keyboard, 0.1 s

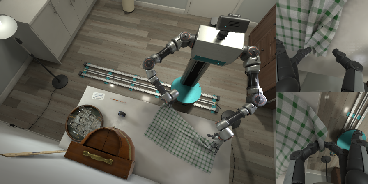R 267 1455 503, -1 100 -4, -3 4 100, 0, tips 0 -13 143, 23 85 143, 0 4 141, -23 87 141. L 618 1427 136, -6 99 -16, 33 17 93, 56, tips 0 37 145, 23 -99 132, 0 -36 147, -23 -99 132. Base. Camera 2272, -3 92 40, 100 3 0

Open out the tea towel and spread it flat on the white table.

-
